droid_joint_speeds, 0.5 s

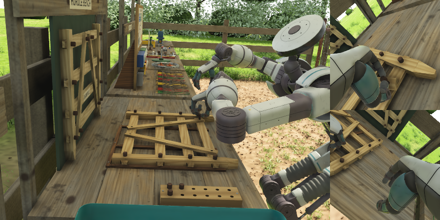R joints 144 100 -90 135 84 -72 27, 528 -424 159, -1 0 -100, 98 17 -1, 52, tips 21 22 153, 30 94 155, 5 94 155. L joints 114 25 -79 127 49 -85 65, 587 -133 53, 3 -1 -100, -84 55 -3, 3, tips 24 -40 133, 27 -73 135, 9 -55 81. Torso joints 273. Base. Camera 834 1540 588, -3 -96 -29, -100 2 5

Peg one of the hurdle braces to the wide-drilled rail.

[0.00, 0.00, 0.00, 0.00, 0.00, 0.00, 0.00, 0.57, 0.000, 0.000, 0.000, 0.000, 0.000, 0.000, 0.000, 0.000, 0.000, -0.04, 0.00, -0.03, -0.01, -0.05, 0.02, 0.00, 1.00, 0.000, 0.000, 0.000, 0.000, 0.000, 0.000, 0.000, 0.000, 0.000, 0.000, 0.000, 0.000, 0.000]
